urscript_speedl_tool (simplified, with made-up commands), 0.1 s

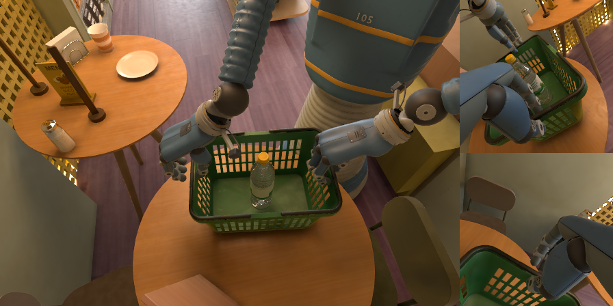R -169 746 437, 0 100 1, -100 0 -4, 27, tips 27 48 198, 37 102 199, 7 102 199, -22 103 194. L 254 763 454, 0 100 0, 100 0 3, 14, tips 26 -54 198, 37 -93 200, 7 -93 200, -22 -92 194. Camera 994, -5 83 56, 100 7 0

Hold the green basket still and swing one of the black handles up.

right: speedl(in_tool([0.000, 0.000, 0.000, 0.00, 0.00, 0.00]), a=5)
right: rq_move(209)
right: set_thumb([0.000, 0.000, 0.000])
right: set_index([0.000, 0.000, 0.000])
right: set_middle([0.000, 0.000, 0.000])
right: set_ring([0.000, 0.000, 0.000])
left: speedl(in_tool([0.000, 0.000, 0.000, 0.00, 0.00, 0.00]), a=5)
left: rq_move(255)
left: set_thumb([0.000, 0.000, 0.000])
left: set_index([0.000, 0.000, 0.000])
left: set_middle([0.000, 0.000, 0.000])
left: set_ring([0.000, 0.000, 0.000])
